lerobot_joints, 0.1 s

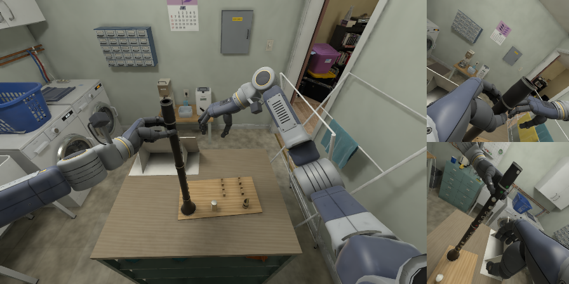R joints 15 71 -35 58 80 -93 -48, 589 -49 454, -1 20 -98, 17 97 19, 54, tips 15 12 124, 21 81 125, 4 81 125, -13 81 121, -27 84 109. L joints 65 86 -94 117 20 -23 148, 540 89 521, 34 -90 -26, -94 -35 0, 23, tips 15 -26 124, 24 -63 125, 7 -64 125, -10 -43 56, -22 -42 51. Torso joints 807. Base. Head -5 42. Camera 118 -7 835, 74 -6 -67, -9 -100 0
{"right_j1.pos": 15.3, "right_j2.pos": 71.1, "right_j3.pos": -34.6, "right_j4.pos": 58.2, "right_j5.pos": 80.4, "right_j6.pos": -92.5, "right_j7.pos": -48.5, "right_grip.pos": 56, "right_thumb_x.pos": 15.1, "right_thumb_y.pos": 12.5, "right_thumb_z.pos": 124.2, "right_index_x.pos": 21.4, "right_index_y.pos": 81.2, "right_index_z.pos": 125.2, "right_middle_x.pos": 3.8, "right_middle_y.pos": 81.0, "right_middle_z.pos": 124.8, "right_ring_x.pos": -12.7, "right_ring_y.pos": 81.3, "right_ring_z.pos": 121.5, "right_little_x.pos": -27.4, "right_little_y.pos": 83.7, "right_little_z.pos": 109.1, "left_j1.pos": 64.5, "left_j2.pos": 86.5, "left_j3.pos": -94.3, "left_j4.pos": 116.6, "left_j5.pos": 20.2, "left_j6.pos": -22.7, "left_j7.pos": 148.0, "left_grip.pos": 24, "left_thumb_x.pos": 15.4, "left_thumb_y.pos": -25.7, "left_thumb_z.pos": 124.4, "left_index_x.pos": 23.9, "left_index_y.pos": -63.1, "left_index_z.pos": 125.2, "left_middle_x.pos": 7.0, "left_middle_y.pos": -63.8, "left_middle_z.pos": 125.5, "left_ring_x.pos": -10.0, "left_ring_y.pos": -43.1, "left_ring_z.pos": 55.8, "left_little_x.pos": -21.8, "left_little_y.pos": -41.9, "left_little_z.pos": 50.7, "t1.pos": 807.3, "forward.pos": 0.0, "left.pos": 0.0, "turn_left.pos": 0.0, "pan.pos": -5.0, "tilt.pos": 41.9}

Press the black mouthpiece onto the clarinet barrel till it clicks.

{"right_j1.pos": 19.8, "right_j2.pos": 65.5, "right_j3.pos": -37.3, "right_j4.pos": 61.5, "right_j5.pos": 81.1, "right_j6.pos": -93.1, "right_j7.pos": -59.7, "right_grip.pos": 56, "right_thumb_x.pos": 15.5, "right_thumb_y.pos": 12.5, "right_thumb_z.pos": 124.2, "right_index_x.pos": 21.5, "right_index_y.pos": 81.8, "right_index_z.pos": 125.3, "right_middle_x.pos": 3.7, "right_middle_y.pos": 81.1, "right_middle_z.pos": 124.8, "right_ring_x.pos": -12.7, "right_ring_y.pos": 81.0, "right_ring_z.pos": 121.5, "right_little_x.pos": -27.2, "right_little_y.pos": 83.3, "right_little_z.pos": 109.3, "left_j1.pos": 64.5, "left_j2.pos": 86.2, "left_j3.pos": -94.4, "left_j4.pos": 116.6, "left_j5.pos": 19.9, "left_j6.pos": -22.7, "left_j7.pos": 147.9, "left_grip.pos": 8, "left_thumb_x.pos": 15.4, "left_thumb_y.pos": -44.5, "left_thumb_z.pos": 119.4, "left_index_x.pos": 22.3, "left_index_y.pos": -53.1, "left_index_z.pos": 122.2, "left_middle_x.pos": 6.3, "left_middle_y.pos": -54.8, "left_middle_z.pos": 122.2, "left_ring_x.pos": -10.4, "left_ring_y.pos": -42.7, "left_ring_z.pos": 55.8, "left_little_x.pos": -21.4, "left_little_y.pos": -41.7, "left_little_z.pos": 50.9, "t1.pos": 807.6, "forward.pos": 0.0, "left.pos": 0.1, "turn_left.pos": 0.0, "pan.pos": -4.9, "tilt.pos": 42.0}
